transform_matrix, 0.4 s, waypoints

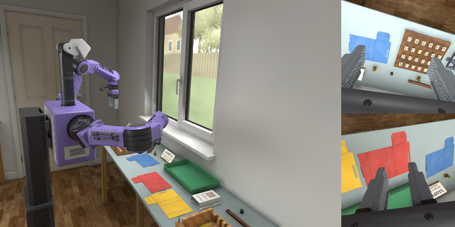R 407 -174 1035, -1 50 -87, 1 87 50, 32. L 414 351 1178, 0 0 -100, 0 100 0, 94. Base. Camera -163 -1161 1486, 57 79 -22, 82 -58 4
right matrix: -1.000 0.005 -0.006 0.407 0.002 0.868 0.497 -0.174 0.008 0.497 -0.868 1.035; gripper: 0.032
left matrix: -1.000 0.000 0.000 0.414 0.000 1.000 -0.001 0.351 0.000 -0.001 -1.000 1.178; gripper: 0.094
base: 0.000 0.000 0.000

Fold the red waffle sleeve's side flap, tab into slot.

right matrix: -1.000 0.014 0.005 0.439 0.014 0.670 0.742 -0.249 0.007 0.742 -0.671 0.907
left matrix: -1.000 0.008 0.000 0.417 0.008 1.000 0.000 0.348 0.000 0.000 -1.000 1.174
